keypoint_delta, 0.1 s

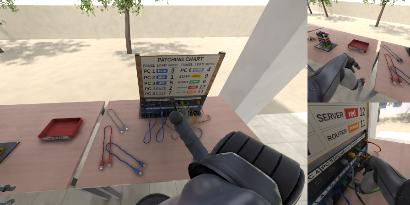R 168 549 506, -21 75 62, 95 0 33, 23, tips 15 18 124, 15 70 125, 6 44 72, -10 40 66, -22 39 59. L -501 476 48, 47 77 44, 68 0 -73, 17, tips 15 -24 124, 15 -70 125, 7 -43 74, -10 -40 66, -21 -39 60. Base. Head -35 42. Camera 1471, 0 67 74, 100 0 0

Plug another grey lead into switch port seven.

R513483495483500484470500493t500503501i500499500m500500502r500500499l500500500 L500500499496499503502499497t500500500i500500500m500500500r500500500l500500499 B500500500 E501500
